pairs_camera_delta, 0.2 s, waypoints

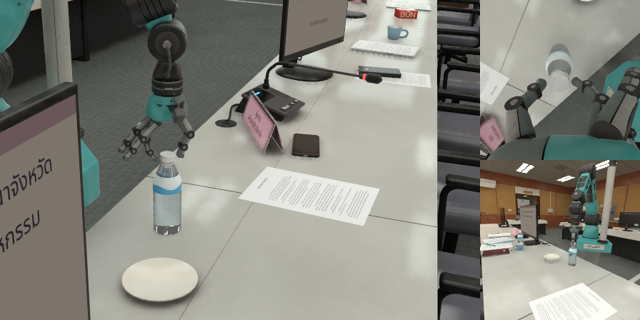R -145 -15 1231, -5 92 38, -91 12 -40, 37, tips 0 -28 122, 19 86 108, 0 24 123, -19 86 108. Camera 650, 5 -92 -39

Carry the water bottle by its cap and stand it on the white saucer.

position x=+0 y=+0 z=+0 grip=-9 thumb thumb_x=+0 thumb_y=+5 thumb_z=+0 index index_x=+0 index_y=+0 index_z=+0 middle middle_x=+0 middle_y=-5 middle_z=+0 ring ring_x=+0 ring_y=+0 ring_z=+0
